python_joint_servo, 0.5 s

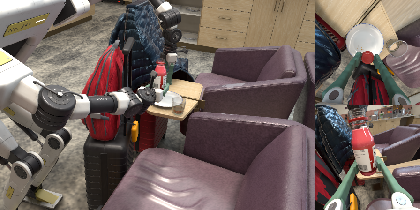R joints 101 -1 -90 64 -10 21 -125, 601 303 767, -2 98 -18, 100 3 5, 50. L joints -21 130 25 95 -49 17 -14, 569 528 698, -2 0 -100, 60 -80 -1, 39. Torso joints 244. Camera 958 -859 1361, -26 83 -49, 94 33 6
right.servo_j([1.760, -0.025, -1.579, 1.110, -0.175, 0.363, -2.176])
right.gripper.move(0.050)
left.servo_j([-0.369, 2.268, 0.431, 1.655, -0.849, 0.288, -0.237])
left.gripper.move(0.039)
torso.move(0.244)

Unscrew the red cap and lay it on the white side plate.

right.servo_j([1.760, -0.024, -1.579, 1.110, -0.174, 0.365, -2.176])
right.gripper.move(0.041)
left.servo_j([-0.542, 2.344, 0.291, 1.548, -0.560, 0.266, -0.978])
left.gripper.move(0.029)
